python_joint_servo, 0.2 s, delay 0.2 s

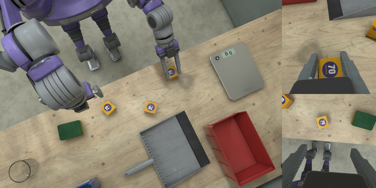R joints -11 32 49 -1 82 11, 523 -80 283, 0 0 -100, 0 -100 0, 80. L joints 11 1 117 15 38 -19, 525 247 75, 72 -1 -70, -1 -100 0, 41. Torso joints 285. Camera 653 32 972, -12 7 -99, 41 91 1
right.servo_j([-0.187, 0.552, 0.861, -0.026, 1.435, 0.190])
right.gripper.move(0.080)
left.servo_j([0.186, 0.025, 2.049, 0.260, 0.658, -0.326])
left.gripper.move(0.041)
torso.move(0.285)

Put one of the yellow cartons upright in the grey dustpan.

left.servo_j([0.189, 0.025, 2.051, 0.263, 0.658, -0.330])
left.gripper.move(0.080)
